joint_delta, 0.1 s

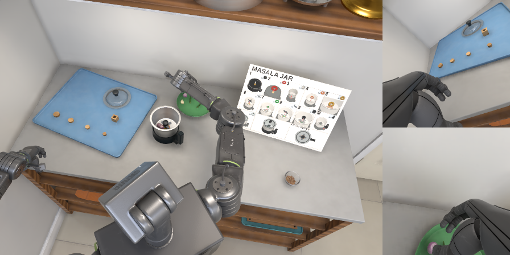R joints 72 44 -74 61 40 -75 96, 670 -429 63, 20 7 -98, 34 -94 0, 28, tips 12 19 104, 20 60 105, 5 59 105, -8 34 55, -18 33 50. L joints 90 66 -92 109 72 -56 30, 544 254 140, 0 0 -100, -94 33 1, 44, tips 13 -11 105, 20 -68 105, 5 -68 105, -8 -34 55, -18 -33 50. Torso joints 664. Base. Camera -97 34 1082, 46 -31 -83, -50 -87 5

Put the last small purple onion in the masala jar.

R481496498497491515514499t500501500i500499500r500500499l500500500 L500500500500500500500501t500500500i500500500m500500500r500500499l501500499 B500500500
